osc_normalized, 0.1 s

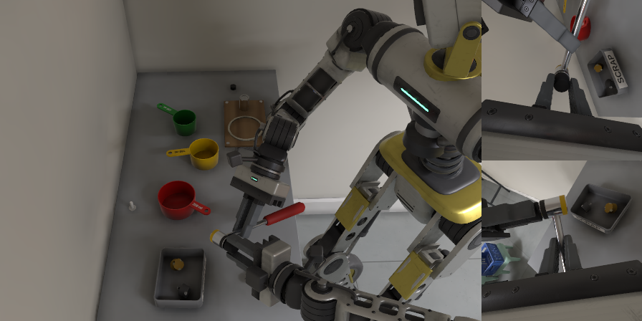R 465 -32 151, 62 38 -68, 29 -92 -26, 11. L 508 13 179, 27 -92 -28, 22 34 -91, 24. Base. Camera 749 478 991, -33 -59 -73, -88 48 0

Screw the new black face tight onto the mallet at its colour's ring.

[0.000, 0.000, 0.000, 0.000, 0.000, 0.000, 1.00, -0.002, -0.004, -0.006, 0.079, -0.286, -0.090, 1.00, 0.000, 0.000, 0.000]
